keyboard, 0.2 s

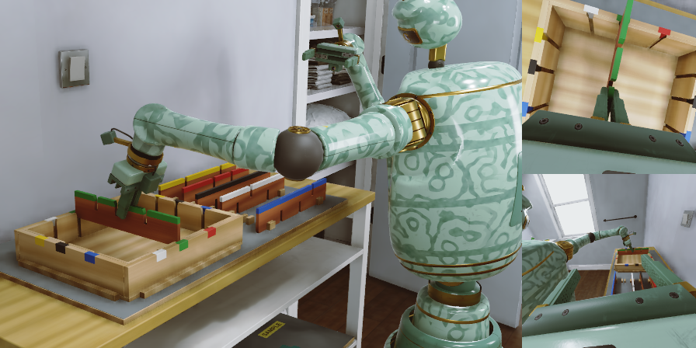R 180 181 1820, -40 7 -91, -91 -10 40, 110. L -266 445 1299, -34 91 23, 55 0 84, 7. Base. Camera 556, 1 27 96, 100 -3 0

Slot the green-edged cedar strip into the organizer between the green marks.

L> f17 x7
